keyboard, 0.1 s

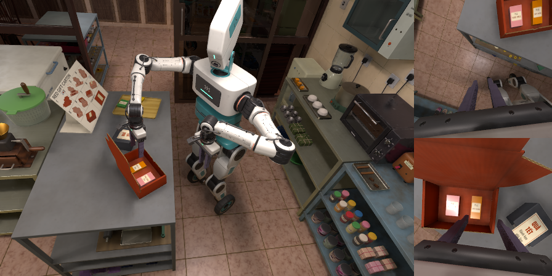R -287 955 814, -8 100 -6, -60 0 80, 85. L 68 888 696, 0 100 0, -62 0 78, 30. Base. Camera 1073, 7 71 70, 100 -9 0

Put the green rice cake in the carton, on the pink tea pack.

R> a11 r2 w26 e2
